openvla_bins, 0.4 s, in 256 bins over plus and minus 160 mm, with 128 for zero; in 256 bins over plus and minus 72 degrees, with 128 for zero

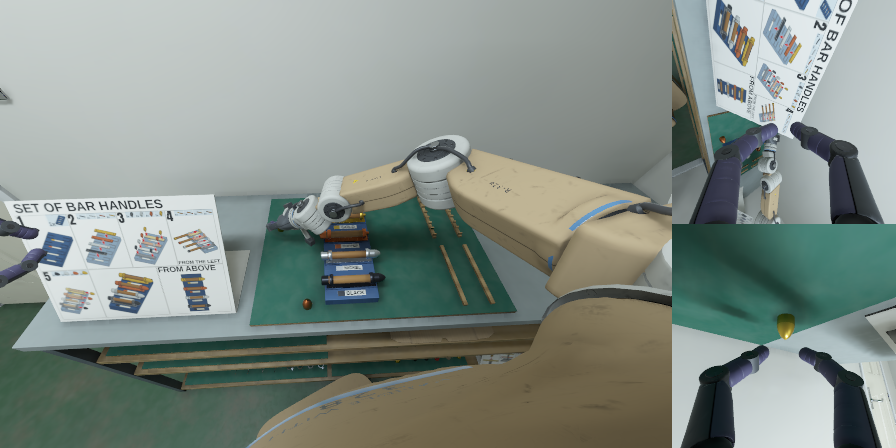R -168 -15 738, -52 2 86, -73 51 -45, 34, tips 0 -26 146, 0 25 147. L -435 29 345, 22 -9 97, -33 -94 -2, 14, tips 0 15 146, 0 -15 146. Base. Head -26 49. Camera 1412, 0 -66 -75

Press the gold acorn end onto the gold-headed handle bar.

127 141 142 128 128 128 69 128 128 128 128 128 128 128 128 128 128 128 128 28 128 128 128 128 128 128 128 128 128 128 128
